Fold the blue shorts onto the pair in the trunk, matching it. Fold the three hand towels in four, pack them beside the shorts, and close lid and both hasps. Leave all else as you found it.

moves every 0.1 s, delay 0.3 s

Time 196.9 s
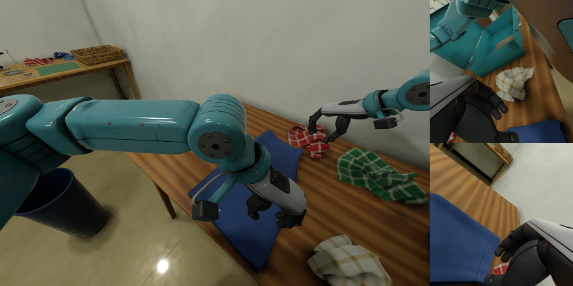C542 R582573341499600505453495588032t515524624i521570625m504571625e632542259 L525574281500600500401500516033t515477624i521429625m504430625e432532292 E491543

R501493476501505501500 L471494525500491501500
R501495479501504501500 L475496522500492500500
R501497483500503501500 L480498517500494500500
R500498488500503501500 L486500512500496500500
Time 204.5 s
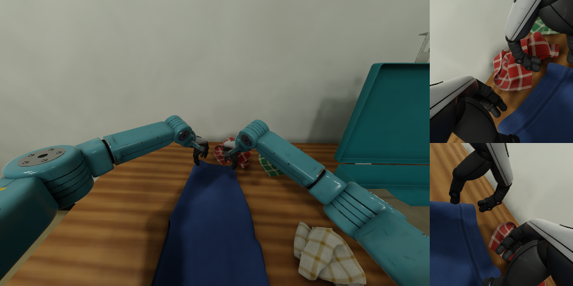C533 R515604369500600500465500594042t515519624i521575625m504576625e572569294 L485604375500600500460500408042t515481624i521424625m504425625e427549298 E500534

R500504500 L500503500
R500508500 L499508501
R500513500 L498513501
R499516500 L497516501
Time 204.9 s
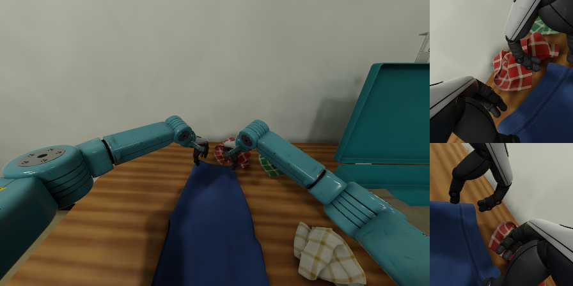C533 R516604369500600500465500594042t515519624i521575625m504576625e572569293 L485604375500600500460500408042t515481624i521424625m504425625e427549298 E500534

R499518500 L497517501
R500517500 L497517501
R500513500 L498514501
R500509500 L499509500
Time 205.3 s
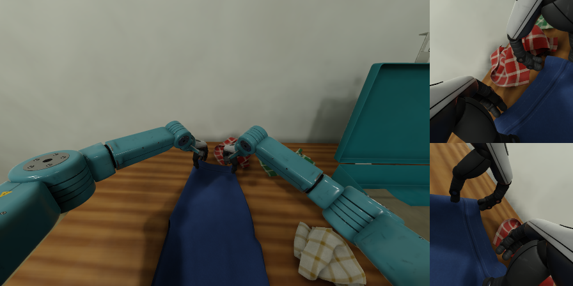C533 R515609369500600500465500594042t515519624i521575625m504576625e572571293 L484609376500600500460500408042t515481624i521424625m504425625e428551298 E500534

R500504500 L499504500
hold
hold
L500500500
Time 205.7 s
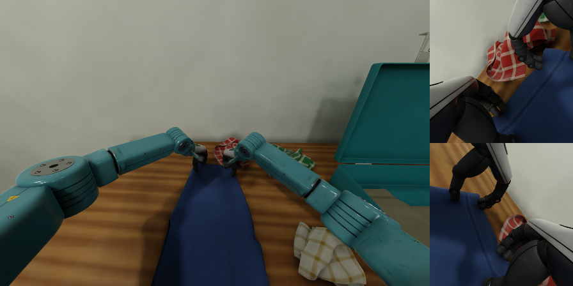C533 R515614369500600500465500594042t515519624i521575625m504576625e571574292 L483614376500600500460500408042t515481624i521424625m504425625e428554298 E500534

R500501500
R500502500 L500502500
R500503500 L500503500
R500504500 L500504500
R500505500 L500504500
R500505500 L500504500
